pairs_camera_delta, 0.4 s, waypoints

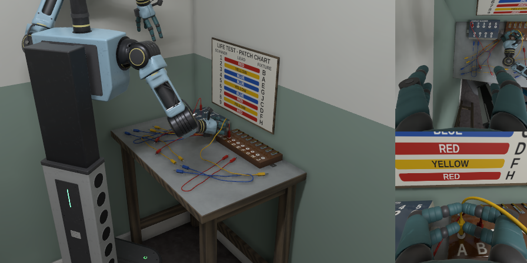R 140 -32 1860, 86 -6 51, 50 36 -79, 0, tips 19 -5 109, 19 7 109, -19 10 109, -19 -10 109. L -215 -446 1765, 11 75 66, 59 48 -64, 112, tips 19 66 131, 19 -66 131, -19 -66 131, -19 66 131. Base. Camera 853, -2 -90 -43

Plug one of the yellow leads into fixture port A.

R: position x=+0 y=+12 z=+5 rotation rx=+0.0 ry=+0.0 rz=+0.1 thumb thumb_x=+0 thumb_y=+9 thumb_z=-8 index index_x=+0 index_y=-14 index_z=-12 middle middle_x=+0 middle_y=-13 middle_z=-11 ring ring_x=+0 ring_y=+13 ring_z=-10 | L: position x=+0 y=+0 z=+0 | base forward=+0 left=+0 turn_left=+0.0
